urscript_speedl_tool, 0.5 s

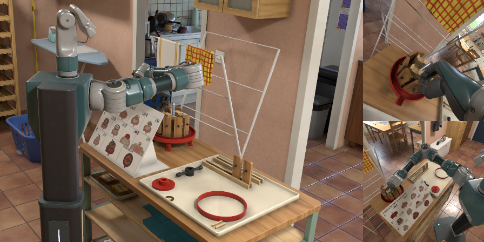R -70 707 2071, 1 100 1, 77 -1 63, 5, tips 15 35 124, 23 55 125, 6 54 125, -10 42 56, -22 42 51. Base. Camera 903, 2 35 94, 100 -5 0

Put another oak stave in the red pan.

speedl(in_tool([0.001, 0.006, 0.019, -0.02, 0.01, -0.03]), a=5)
rq_move(255)
set_thumb([-0.003, 0.000, 0.000])
set_index([0.000, 0.000, 0.000])
set_middle([-0.001, -0.004, -0.003])
set_ring([0.000, 0.002, -0.001])
set_little([0.000, 0.000, 0.000])
set_base([0.000, 0.000, 0.000])
